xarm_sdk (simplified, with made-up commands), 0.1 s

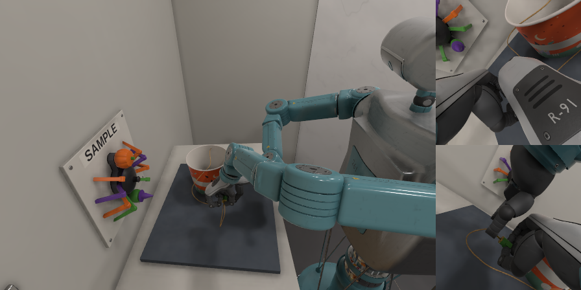R 549 -22 89, 35 16 -92, 94 -6 35, 1, tips 18 33 106, 18 59 108, 6 39 98. L 547 24 102, -22 10 -97, -98 -1 22, 6, tips 17 -32 106, 18 -62 108, 6 -44 74. Base. Camera 462 533 686, 14 -83 -54, -99 -12 -7
right.set_servo_cartesian([549.3, -21.6, 89.0, 159.3, -9.8, 89.9])
right.set_gripper_position(5)
right.move_thumb(18.4, 33.1, 106.5)
right.move_index(18.3, 58.6, 107.7)
right.move_middle(6.1, 38.7, 97.6)
left.set_servo_cartesian([546.6, 23.7, 102.1, 167.2, 5.7, -90.9])
left.set_gripper_position(49)
left.move_thumb(17.3, -32.3, 106.4)
left.move_index(18.2, -61.9, 107.9)
left.move_middle(6.3, -43.7, 74.0)
base.move(0.0, 0.0, 0.0)

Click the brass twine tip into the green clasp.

right.set_servo_cartesian([549.2, -21.5, 89.1, 159.3, -9.8, 89.9])
right.set_gripper_position(0)
right.move_thumb(19.7, 50.5, 95.2)
right.move_index(22.3, 40.7, 96.9)
right.move_middle(6.0, 39.3, 98.7)
left.set_servo_cartesian([549.7, 32.3, 108.5, 167.1, 4.1, -90.1])
left.set_gripper_position(52)
left.move_thumb(17.7, -31.7, 106.4)
left.move_index(18.0, -62.0, 107.8)
left.move_middle(6.3, -43.8, 73.7)
